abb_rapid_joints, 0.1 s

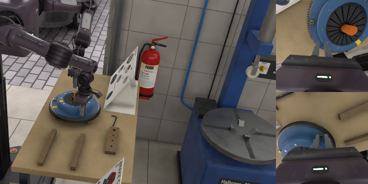R joints 89 26 -120 98 -60 -6 -1, 431 -110 92, 0 0 -100, -31 -95 0, 17. L joints 86 30 -111 116 -71 -14 -32, 351 90 132, 0 0 -100, -44 -90 0, 16. Torso joints 838. Base. Camera 644 -1544 1119, 3 86 -51, 99 5 15
T_ROB_R: MoveAbsJ [88.5,26.4,-119.9,98.3,-59.9,-5.6,-1.5], vmax, fine, tool0;
T_ROB_R: g_MoveTo 16.6;
T_ROB_L: MoveAbsJ [85.5,30.4,-110.6,116.1,-70.6,-13.7,-32.2], vmax, fine, tool0;
T_ROB_L: g_MoveTo 16.0;
Set_torso [838.1];
Set_base [0.0,0.0,0.0];

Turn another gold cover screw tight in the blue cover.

T_ROB_R: MoveAbsJ [91.7,24.6,-124.3,98.8,-56.6,-3.4,-25.9], vmax, fine, tool0;
T_ROB_L: MoveAbsJ [85.4,29.1,-111.1,119.6,-71.3,-15.3,-1.5], vmax, fine, tool0;
